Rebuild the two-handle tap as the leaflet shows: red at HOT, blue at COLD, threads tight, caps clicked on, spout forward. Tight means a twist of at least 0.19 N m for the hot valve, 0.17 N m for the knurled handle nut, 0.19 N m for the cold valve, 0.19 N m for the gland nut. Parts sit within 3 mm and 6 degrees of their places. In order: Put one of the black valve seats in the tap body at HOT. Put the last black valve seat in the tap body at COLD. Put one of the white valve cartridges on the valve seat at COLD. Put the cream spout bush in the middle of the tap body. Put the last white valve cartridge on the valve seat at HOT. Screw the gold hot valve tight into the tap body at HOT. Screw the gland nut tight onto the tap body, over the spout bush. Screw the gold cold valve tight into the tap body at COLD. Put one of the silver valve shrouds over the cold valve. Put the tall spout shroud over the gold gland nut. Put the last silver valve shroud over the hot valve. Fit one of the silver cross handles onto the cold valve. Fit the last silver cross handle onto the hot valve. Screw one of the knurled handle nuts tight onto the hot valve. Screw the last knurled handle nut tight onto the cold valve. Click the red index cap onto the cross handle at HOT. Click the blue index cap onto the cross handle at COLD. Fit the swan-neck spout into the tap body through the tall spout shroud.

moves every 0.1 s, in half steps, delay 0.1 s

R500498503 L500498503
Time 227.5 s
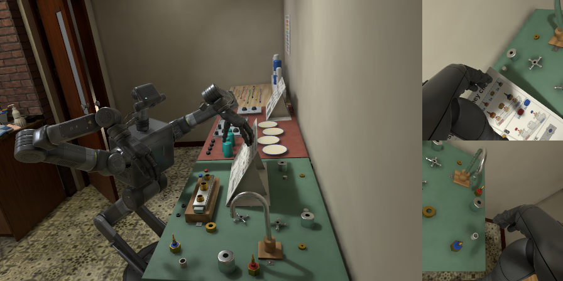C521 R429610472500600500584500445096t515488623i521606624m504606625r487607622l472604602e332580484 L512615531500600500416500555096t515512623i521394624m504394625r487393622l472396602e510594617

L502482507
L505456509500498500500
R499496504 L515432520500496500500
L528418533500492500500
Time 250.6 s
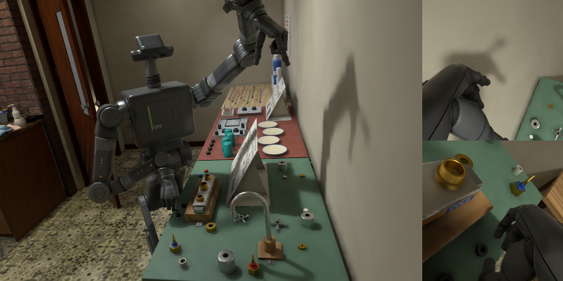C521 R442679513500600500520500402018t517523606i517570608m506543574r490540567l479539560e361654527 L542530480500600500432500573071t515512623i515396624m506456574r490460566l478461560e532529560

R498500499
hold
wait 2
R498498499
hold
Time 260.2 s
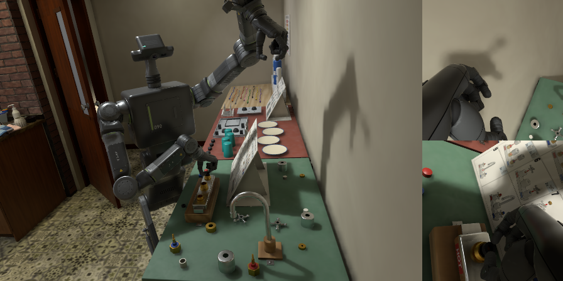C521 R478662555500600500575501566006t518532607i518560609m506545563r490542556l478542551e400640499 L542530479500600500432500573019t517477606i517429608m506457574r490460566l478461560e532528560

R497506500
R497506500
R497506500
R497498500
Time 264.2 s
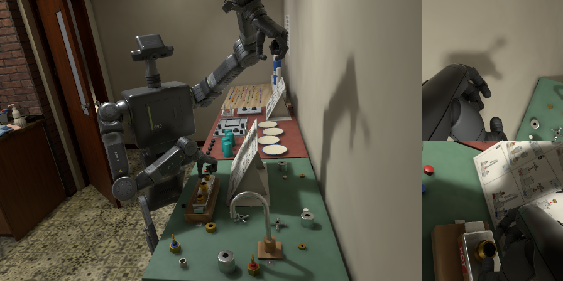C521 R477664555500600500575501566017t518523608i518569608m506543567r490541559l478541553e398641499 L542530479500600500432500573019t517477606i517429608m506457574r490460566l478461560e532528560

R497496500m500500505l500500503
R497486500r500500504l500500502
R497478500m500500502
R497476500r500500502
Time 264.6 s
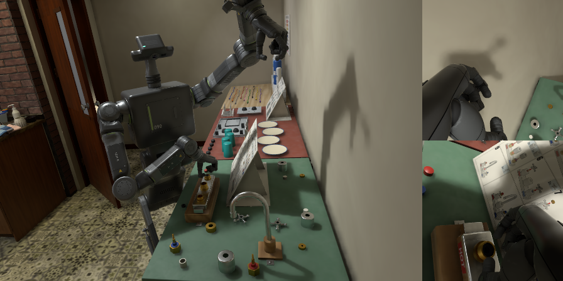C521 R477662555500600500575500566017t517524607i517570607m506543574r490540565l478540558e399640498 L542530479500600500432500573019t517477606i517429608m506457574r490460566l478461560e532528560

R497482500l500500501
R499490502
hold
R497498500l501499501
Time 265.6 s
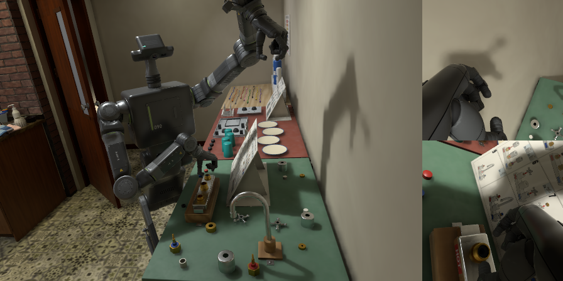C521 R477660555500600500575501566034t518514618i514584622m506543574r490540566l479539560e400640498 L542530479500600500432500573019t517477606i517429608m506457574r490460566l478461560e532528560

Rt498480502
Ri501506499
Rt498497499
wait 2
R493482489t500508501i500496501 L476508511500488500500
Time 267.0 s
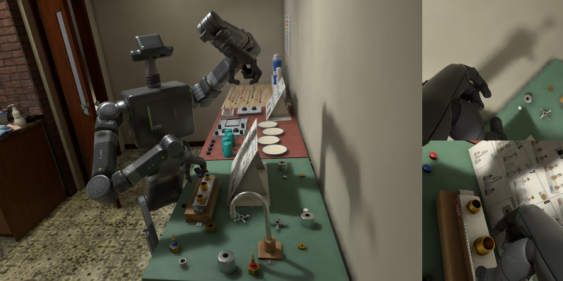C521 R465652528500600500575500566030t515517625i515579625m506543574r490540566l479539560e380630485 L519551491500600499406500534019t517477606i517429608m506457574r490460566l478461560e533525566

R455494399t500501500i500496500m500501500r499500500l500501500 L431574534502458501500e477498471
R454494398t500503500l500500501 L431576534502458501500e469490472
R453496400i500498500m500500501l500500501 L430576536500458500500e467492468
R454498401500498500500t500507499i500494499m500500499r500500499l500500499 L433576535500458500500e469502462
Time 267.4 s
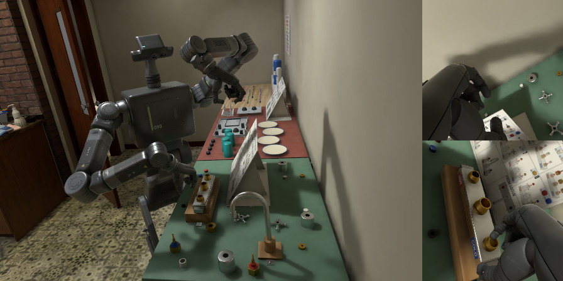C521 R454650503500600500575500566025t515519625i515574625m506544574r490540566l479539560e362621481 L504569499500600500400500501019t517477606i517429608m506457574r490460566l478461560e527524559

R455498399t500501500i500499500m500499500r501500500l500500499 L434578534502460501500e468510456
R457498398t500505499i500494499m500500499r501500499 L437580534500460503500e470514455
R457500398t500499500i500501500m500500501r500500501 L438580532500460503500e468516454
R457504401 L440582533502462501500
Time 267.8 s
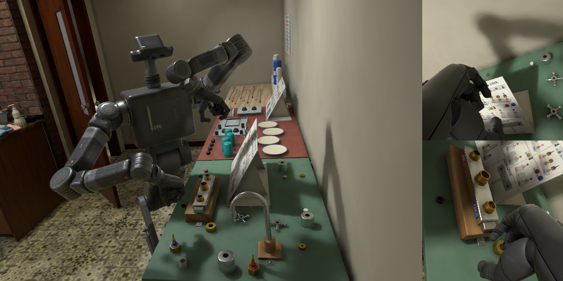C521 R445650484501600500575499566020t515522624i515571625m506543574r490540566l478539559e355617481 L491584505501600500403501475019t517477606i517429608m506457574r490460566l478461560e521526552

R457506404i500503501 L437584534502462501500
R463508419 L440584533499462502500
R472510439 L444584532499462502500
R485508467r500500499 L444586534500462503500
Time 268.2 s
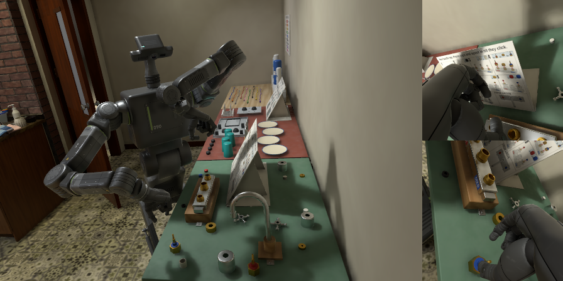C521 R436652464501600500575499566021t515522624i515573625m506544574r490540567l478539559e352614480 L478602511501600500414500449019t517477606i517429608m506457574r490460566l478461560e514530542

L445586533502464501500
L446588531500466500500e481568451
L448588530499468502500e493600448
L449592528499468502500e505624453
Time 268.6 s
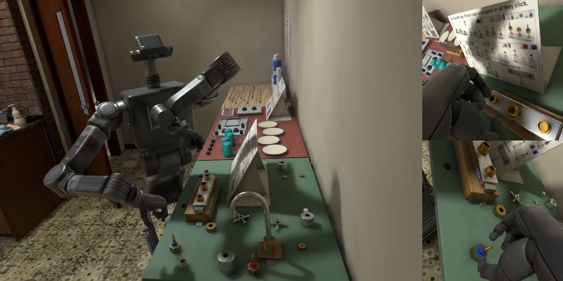C521 R434653460500600500575500566021t515522624i515573626m506544574r490540566l478539559e353613480 L467621518501600500430501429019t517477606i517429608m506457574r490460566l478461560e508541532

L453592526499468502500e505632463
L453594526499470502500e501640473
L454596525499472502500e499646486
L458598523499474502500e496644499
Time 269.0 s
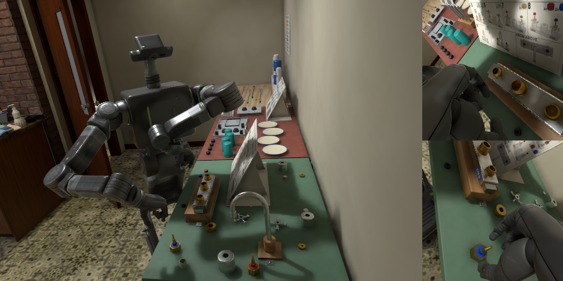C521 R434653460500600500575500566021t515522624i515573626m506544574r490540566l478539559e353613480 L456641523500600500448500414019t517477606i517429608m506457574r490460566l478461560e508568524

L464600522500478500500e488642511
L471604520500482500500e488640524
L476602517499484502500e485632534
L486594511499490502500e486614540
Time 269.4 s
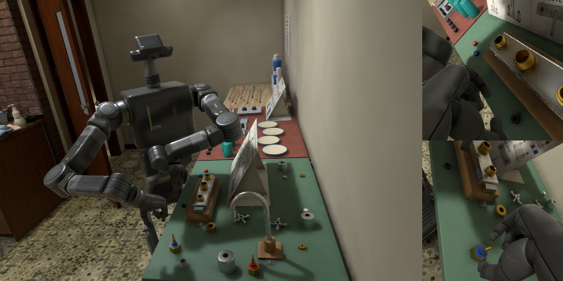C521 R434653460500600500575500566021t515522624i515573626m506544574r490540566l478539559e353613480 L448663527500600501463501407019t517477606i517429608m506457574r490460566l478461560e506599526

L492578507499494502500e487588538
L497544503e490548522
L500514503e495516509
hold
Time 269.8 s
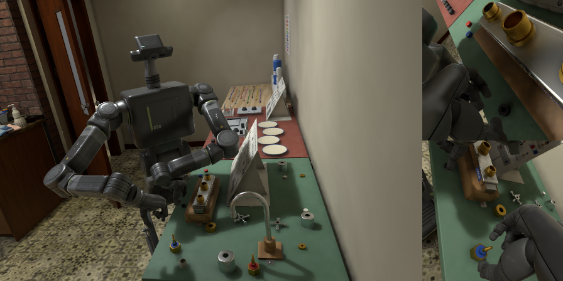C521 R434653460500600500575500566021t515522624i515573626m506544574r490540566l478539559e353613480 L446679528500600501469501405019t517477606i517429608m506457574r490460566l478461560e504617533

hold
hold
hold
R502496504 L503498503
R505496504 L505498504
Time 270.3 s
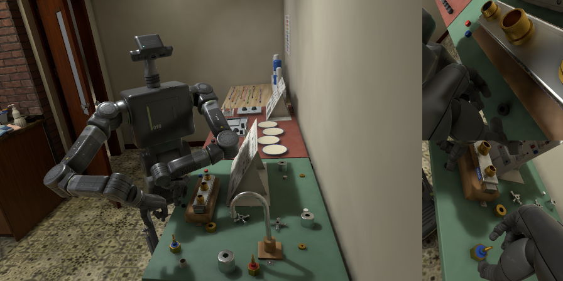C521 R434653460500600500575500566021t515522624i515573626m506544574r490540566l478539559e353613480 L446679528500600500468500405019t517477606i517429608m506457574r490460566l478461560e504617533

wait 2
R500498503
hold
L502500501
L500504503e496510505
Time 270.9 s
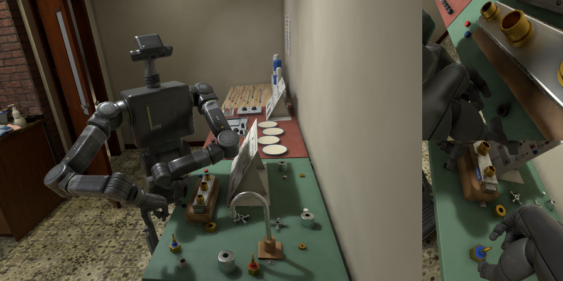C521 R434653460500600500575500566021t515522624i515573626m506544574r490540566l478539559e353613480 L446679529500600500468500405019t517477606i517429608m506457574r490460566l478461560e504617533

L500508503e495518509
L502510504e494522511
L501510506e495518509
L501510506e495512506
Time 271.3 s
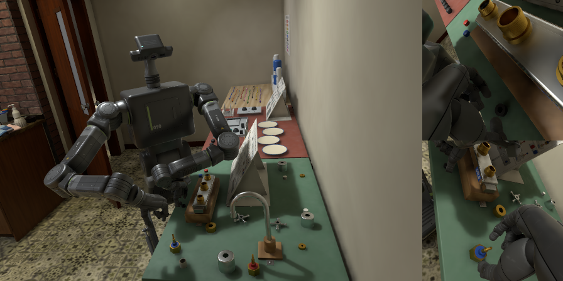C521 R434653460500600500575500566021t515522624i515573626m506544574r490540566l478539559e353613480 L446681529500600500468500405019t517477606i517429608m506457574r490460566l478461560e504621535

L499510504
L500510503
L500510503
L500510503
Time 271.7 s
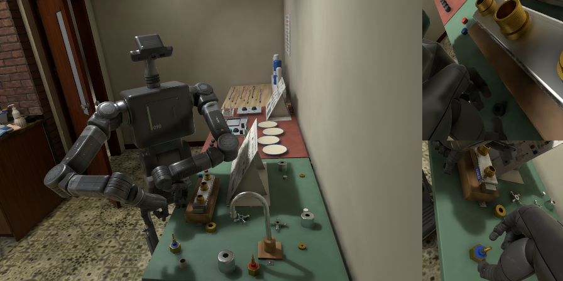C521 R434653460500600500575500566021t515522624i515573626m506544574r490540566l478539559e353613480 L446683529500600500468500405019t517477606i517429608m506457574r490460566l478461560e503622536

L500510503
L500510503e495512506
L500510503e494518511
L502508504e494518511
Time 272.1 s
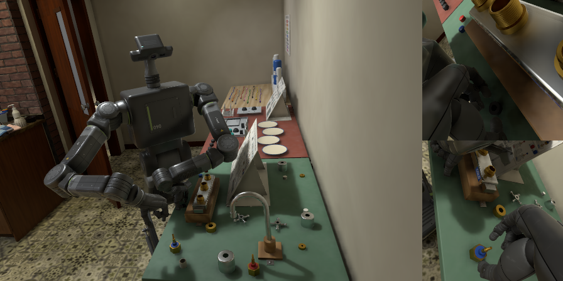C521 R434653460500600500575500566021t515522624i515573626m506544574r490540566l478539559e353613480 L446686529500600500468500405019t517477606i517429608m506457574r490460566l478461560e503624537

L502508501498500499500e494516511
L500510503
L500510503
L500498503
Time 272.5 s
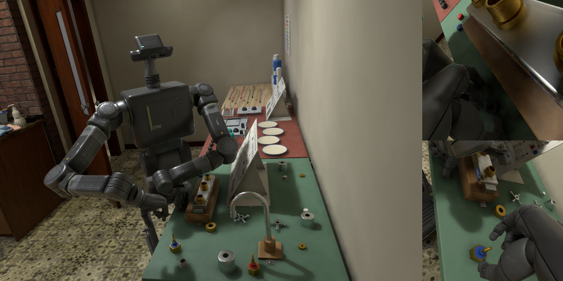C521 R434653460500600500575500566021t515522624i515573626m506544574r490540566l478539559e353613480 L446687529500600500468500405019t517477606i517429606m506457574r490460566l478461560e502627539

Lt500500501
L502498501
Li500500501
hold
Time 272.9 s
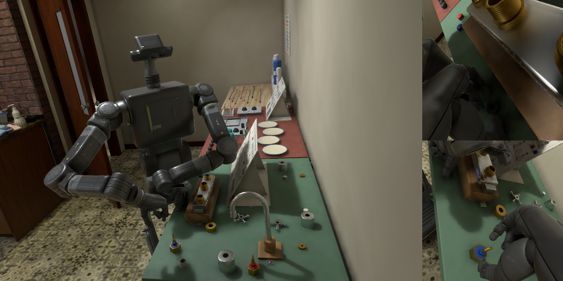C521 R434653460500600500575500566021t515522624i515573626m506544574r490540566l478539559e353613480 L446687529500600500468500405019t517477607i517430607m506457574r490460566l478461560e502627539

hold
L502494501t500499499i500501500
L502490501t500496499i500503499m500500498r500500499l501500499
Lt501494498i501505498m500500497r500500497l501500497
L500496503t501493498i501506498m500500497
Lt500498501i500503501m500500502r500500501l500500501
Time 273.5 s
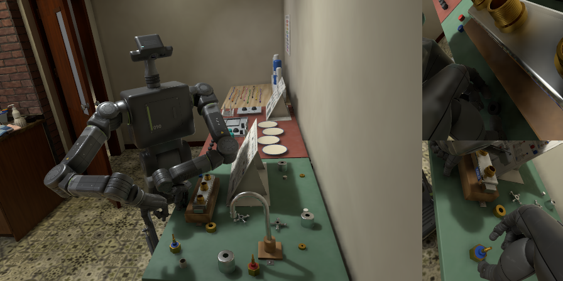C521 R434653460500600500575500566021t515522624i515573626m506544574r490540566l478539559e353613480 L446686529500600500468500405014t517473606i517432607m506457573r490460565l479461558e502626539

Li500503502
Lt500500502i500503502
Lt500498500i500505500r500500501
Lt500496500i500505500
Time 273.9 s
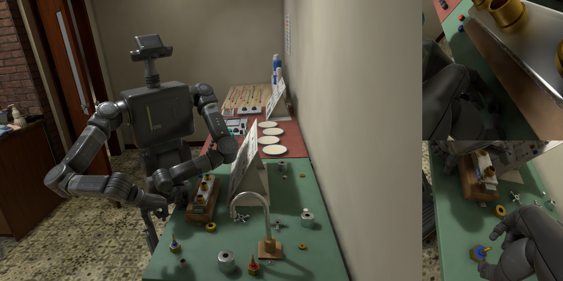C521 R434653460500600500575500566021t515522624i515573626m506544574r490540566l478539559e353613480 L446686529500600500468500405008t517470607i518437608m506457574r490460566l479461559e502626539

Lt500496500i501505500
Lt500499499i500501499
Lt501497498i501504497m500500498r500500498l500500499
Lm500500497r500500497l500500497
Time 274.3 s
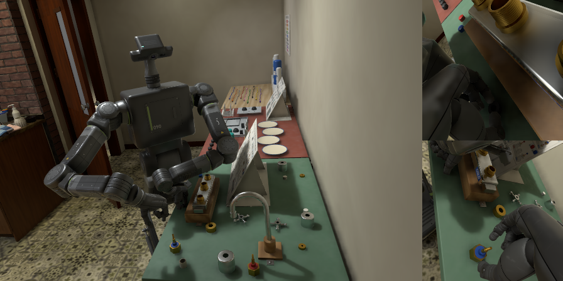C521 R434653460500600500575500566021t515522624i515573626m506544574r490540566l478539559e353613480 L446686529500600500468500405006t517469607i518440608m506457574r490460566l479461559e502626539

Lt501496498m500500497
Lt501495498i501505498m500500497r500500497l501499498
Lt500495498i501506498m500500497r500500497l501499498
Lt500494497m500500497l501499498
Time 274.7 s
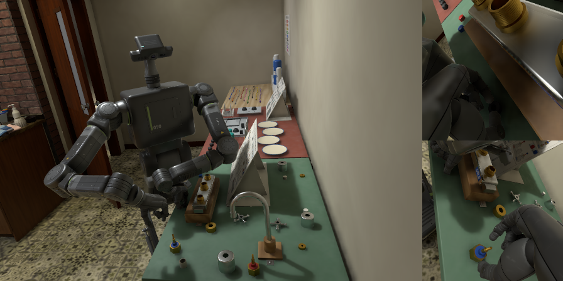C521 R434653460500600500575500566021t515522624i515573626m506544574r490540566l478539559e353613480 L446686529500600500468500405005t518468606i518439608m506457570r490460562l479460556e502626539

Li501507497m500500497r500500497l500500498
L502496501500502500500
L506472499500508500500t501493497m500500497r500499497l500500498
L511444493500518500500
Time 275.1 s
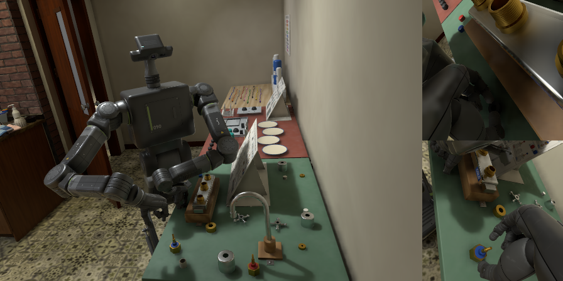C521 R434653460500600500575500566021t515522624i515573626m506544574r490540566l478539559e353613480 L446686529500600500468500405005t517468607i518440608m506457567r490460559l479460554e502626538

L523430485500534500500m500500497l500499498
L530434478500548500500e508444465
L535442476500558500500t501493496m500499498r500499499e509428461
L536450475500562500500e510420462
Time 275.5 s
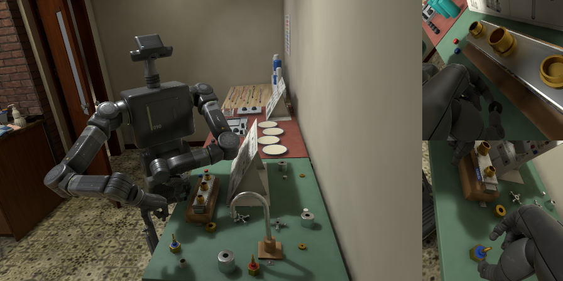C521 R434653460500600500575500566021t515522624i515573626m506544574r490540566l478539559e353613479 L450673526500600500447500415005t517468607i518440608m506457564r490459557l478459552e504618533

L540454473500562500500e510422469
L540460473501562498500m500499500r499499499l500499499e513428477
L540464473501562498500e515434484
L537468473500562500500e519446492
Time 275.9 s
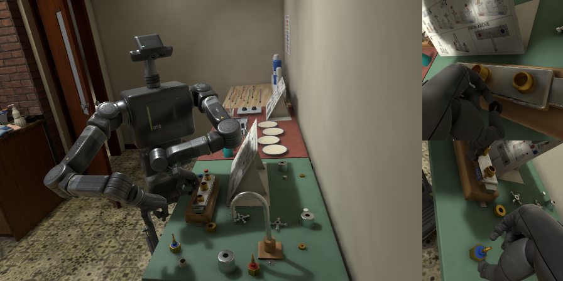C521 R434653460500600500575500566021t515522624i515573626m506544574r490540566l478539559e353613480 L459663519500600500412500452006t518468607i518440608m506455563r490458556l478458551e508598526

L537470473498562499500e524442496
L537476473498560499500e522422495
L532490480500550500500e512422494
L523500485500536500500e504436495
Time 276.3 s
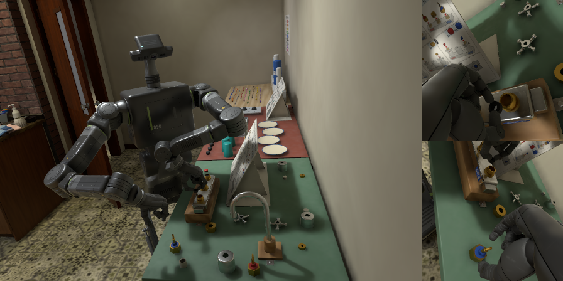C521 R434653460500600500575500566021t515522624i515573626m506544574r490540566l478539559e353613480 L466658513500600500401500489006t518468607i518440608m506455563r490458556l478458551e512588525

L512506494500518500500e500466497
L504506498e498492499
L500506503
L500506503500500500500
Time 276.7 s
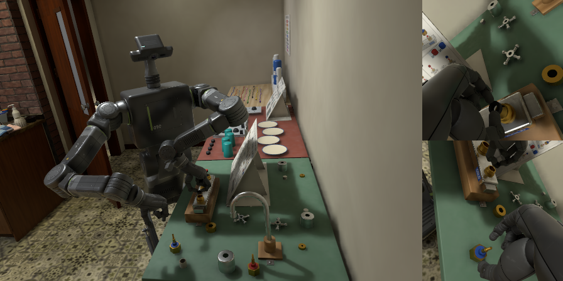C521 R434653460500600500575500566021t515522624i515573626m506544574r490540566l478539559e353613480 L469659511500600500400500506006t518468607i518439608m506455563r490458556l478458551e512580525

L500504503
hold
hold
hold
L501500506
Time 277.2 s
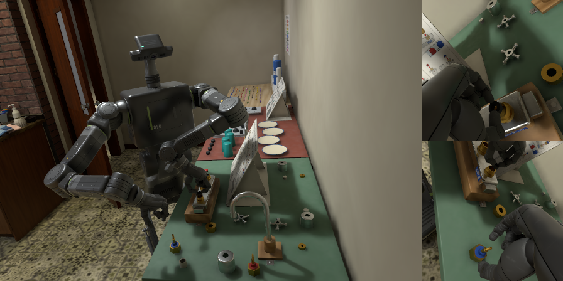C521 R434653460500600500575500566021t515522624i515573626m506544574r490540566l478539559e353613480 L469660511500600500400500506006t518468607i518439608m506455563r490458556l478458551e512581525

L501502508
L502504507
L502506504
L500508503
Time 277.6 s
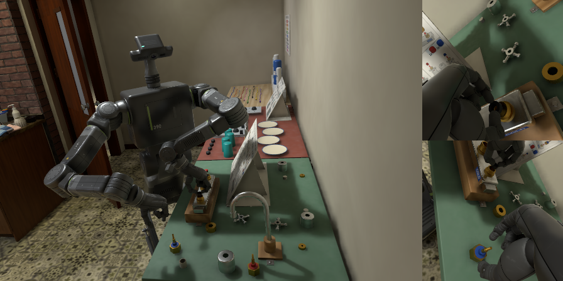C521 R434653460500600500575500566021t515522624i515573626m506544574r490540566l478539559e353613480 L469661512500600500400500506006t518468607i518439608m506455563r490458556l478458551e512581525

L500506503
L500506503
L502506501
L500506503
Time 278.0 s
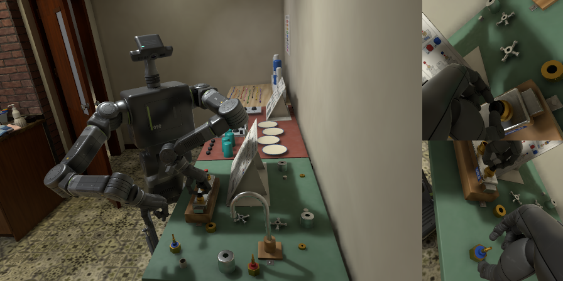C521 R434653460500600500575500566021t515522624i515573626m506544574r490540566l478539559e353613480 L469663512500600500400500506006t518468607i518439608m506455563r490458556l478458551e512582525

L500506503e503518503
L500506503e505520504
L503506503
L500498503
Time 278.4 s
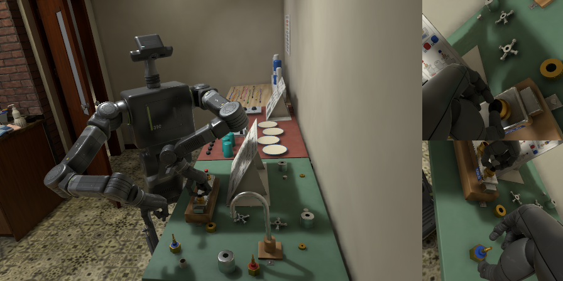C521 R434653460500600500575500566021t515522624i515573626m506544574r490540566l478539559e353613480 L469664512500600500400500506006t518468607i518440608m506455563r490458556l478458551e512585525

R500500503
hold
hold
hold
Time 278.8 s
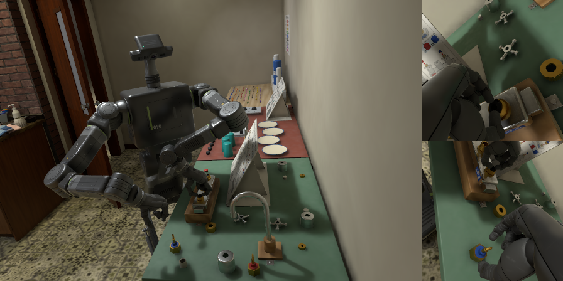C521 R434653460500600500575500566021t515522624i515573626m506544574r490540566l478539559e353613480 L469664512500600500400500506006t518468607i518439608m506455563r490458556l478458551e512585525

hold
Lt501495497i501506497r500499500
Lt500498499i500502499
Lt500501500i500499500r500501500
Lr500501500
Lt500503500i500498500
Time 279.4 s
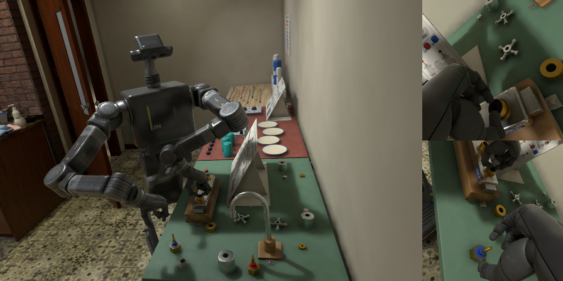C521 R434653460500600500575500566021t515522624i515573626m506544574r490540566l478539559e353613480 L469664512500600500400500506006t518468607i518439608m506455563r490457556l478458551e512585525

Lt499505500i499494500m500501503r500501502l501501502
Lt499507501i499492500m500500506r500501503l500501503
Lt499505500m500500506r500501507l500501504
Lm500500506r500501506l501503504
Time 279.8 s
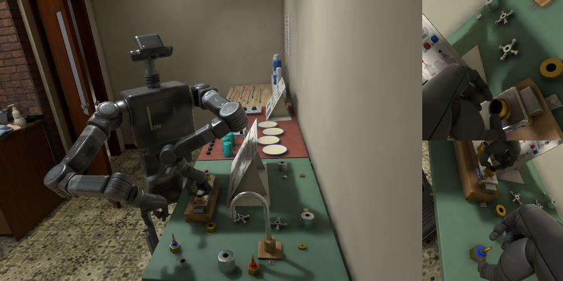C521 R434653460500600500575500566021t515522624i515573626m506544574r490540566l478539559e353613480 L469664512500600500400500506016t517475607i517432608m506455567r490459558l478459553e512585525

Lt500500499m500501505l501502504
Lm500501504r500500502l500500503
L503490503r500500502l500500503
L503482503r500500502
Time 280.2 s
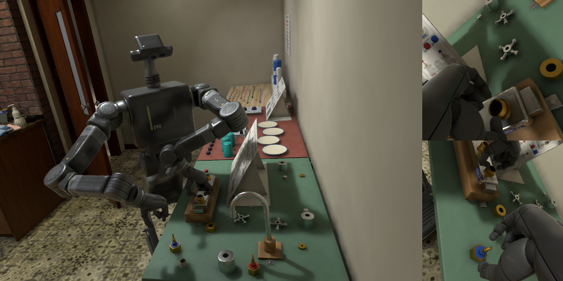C521 R434653460500600500575500566021t515522624i515573626m506544574r490540566l478539559e353613480 L469664512500600500400500506017t517476606i517431608m506456573r490460564l478461557e512585525

L502476501
L500478503
L500486503
hold
